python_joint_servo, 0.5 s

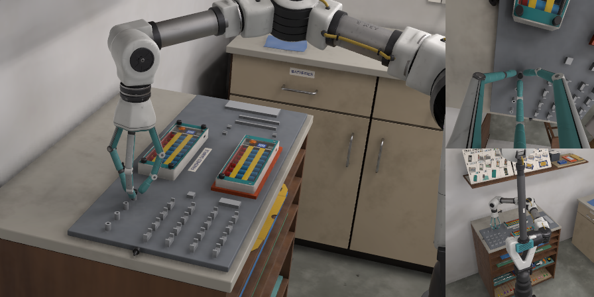R joints 107 15 -110 62 -73 80 59, 661 -3 36, 0 0 -100, -97 26 0, 19, tips 0 -16 200, 14 8 200, -14 9 199. Torso joints 272. Base. Camera 109 1169 757, 27 -86 -43, -94 -33 7
arm.servo_j([1.867, 0.255, -1.922, 1.080, -1.268, 1.397, 1.031])
arm.gripper.move(0.019)
arm.move_thumb(0.000, -0.016, 0.200)
arm.move_index(0.014, 0.008, 0.200)
arm.move_middle(-0.014, 0.009, 0.199)
torso.move(0.272)
base.move(0.000, 0.000, 0.000)

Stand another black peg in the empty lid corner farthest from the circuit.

arm.gripper.move(0.000)
arm.move_thumb(0.000, -0.010, 0.199)
arm.move_index(0.009, 0.005, 0.199)
arm.move_middle(-0.010, 0.005, 0.198)
